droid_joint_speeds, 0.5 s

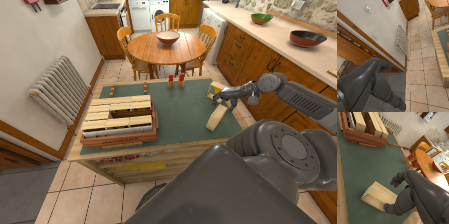R joints 101 132 -103 122 97 -54 -26, 205 -511 153, 1 0 -100, 98 21 1, 55, tips 15 12 125, 23 81 126, 7 81 125, -10 40 66, -21 39 60. L joints -14 128 36 75 119 -76 9, 456 428 531, 0 0 -100, -100 0 0, 96, tips 15 12 123, 21 -106 124, 4 -106 125, -13 -107 122, -28 -104 102. Torso joints 366. Base. Head -38 50. Camera 51 -47 603, 50 -39 -77, -61 -79 0

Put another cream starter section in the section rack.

[0.00, -0.01, -0.02, 0.00, -0.02, 0.02, 0.01, 0.43, 0.000, 0.000, 0.000, 0.000, 0.000, 0.000, 0.000, 0.000, 0.000, 0.000, 0.000, 0.000, 0.000, 0.000, 0.000, 0.00, 0.00, 0.00, 0.00, 0.00, 0.00, 0.00, 0.00, 0.000, 0.000, 0.000, 0.000, 0.000, 0.000, 0.000, 0.000, 0.000, 0.000, 0.000, 0.000, 0.000, 0.000, 0.000, 0.000, 0.000, 0.000, 0.000, 0.00, 0.00]
